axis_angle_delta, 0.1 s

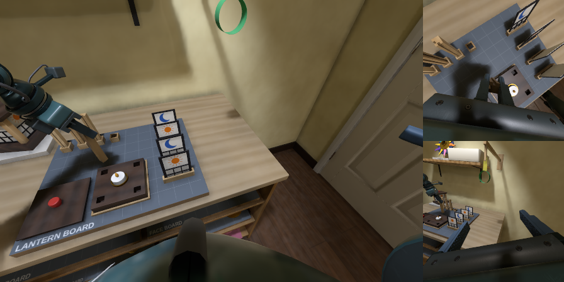R 279 -347 346, 87 49 -7, 48 -81 33, 110. L 486 299 178, 34 -22 -91, -55 -84 0, 18. Base. Camera 111 -8 476, 72 -7 -69, -10 -100 0

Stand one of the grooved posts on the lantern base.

right position: 0.0 0.0 0.0
left position: -2.9 -0.6 0.2; rotation: 0.00 0.00 -1.00 10.0; gripper: 0.9
base: 0.0 0.0 0.0
